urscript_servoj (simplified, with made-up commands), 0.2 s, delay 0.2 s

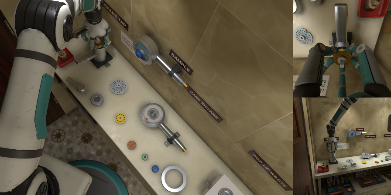R joints -16 65 68 0 47 6, 696 188 134, 0 0 -100, 98 18 0, 45, tips 0 -29 146, 28 -9 146, 18 24 146, -18 26 146, -29 -9 146. Torso joints 855. Camera 140 -204 1073, 39 8 -92, 41 -91 10
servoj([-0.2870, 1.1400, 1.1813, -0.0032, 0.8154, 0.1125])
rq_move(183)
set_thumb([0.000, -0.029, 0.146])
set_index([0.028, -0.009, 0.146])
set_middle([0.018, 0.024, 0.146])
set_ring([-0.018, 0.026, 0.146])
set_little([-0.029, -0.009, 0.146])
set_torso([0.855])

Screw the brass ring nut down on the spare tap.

servoj([-0.2842, 1.1385, 1.1819, 0.0026, 0.8214, 0.9222])
rq_move(207)
set_thumb([0.000, -0.015, 0.139])
set_index([0.008, -0.002, 0.136])
set_middle([0.002, 0.006, 0.135])
set_ring([-0.005, 0.006, 0.135])
set_little([-0.007, -0.002, 0.135])
